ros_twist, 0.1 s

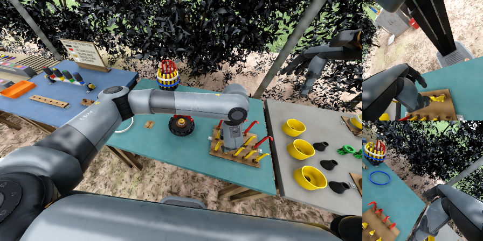R 510 -328 380, 0 0 -100, 100 0 0, 96, tips 17 -13 122, 29 106 123, 6 107 125, -18 107 121. L 382 -146 154, 33 -6 -94, 91 29 30, 11, tips 17 -27 123, 25 -65 125, 6 -44 75, -13 -40 67. Base. Camera 124 7 617, 61 7 -79, 11 -99 0

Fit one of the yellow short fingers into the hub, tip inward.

right_twist: {linear: {x: 0.000, y: 0.000, z: 0.000}, angular: {x: 0.00, y: 0.00, z: 0.00}}
right_gripper: {position: 0.096}
right_thumb: {thumb_x: 0.000, thumb_y: 0.000, thumb_z: 0.000}
right_index: {index_x: 0.000, index_y: 0.000, index_z: 0.000}
right_middle: {middle_x: 0.000, middle_y: 0.000, middle_z: 0.000}
right_ring: {ring_x: 0.000, ring_y: 0.000, ring_z: 0.000}
left_twist: {linear: {x: 0.003, y: 0.000, z: -0.007}, angular: {x: 0.02, y: -0.01, z: -0.05}}
left_gripper: {position: 0.010}
left_thumb: {thumb_x: 0.000, thumb_y: 0.000, thumb_z: 0.000}
left_index: {index_x: 0.000, index_y: 0.000, index_z: 0.000}
left_middle: {middle_x: 0.000, middle_y: 0.000, middle_z: 0.000}
left_ring: {ring_x: 0.000, ring_y: 0.000, ring_z: 0.000}
cmd_vel: {linear: {x: 0.000, y: 0.000}, angular: {z: 0.00}}
